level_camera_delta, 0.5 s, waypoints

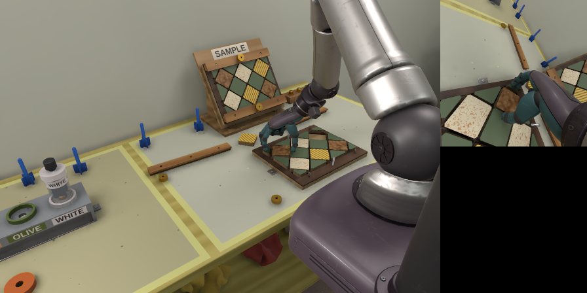R 164 568 882, 0 100 0, -98 0 20, 70, tips 15 4 124, 24 89 125, 7 89 125, -10 40 66, -22 40 59. Base. Camera 610, -2 53 84, 100 4 0

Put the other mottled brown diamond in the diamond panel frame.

R486500502500501500501t500500500i500500500m500501500r500500500l500500500 B500500500
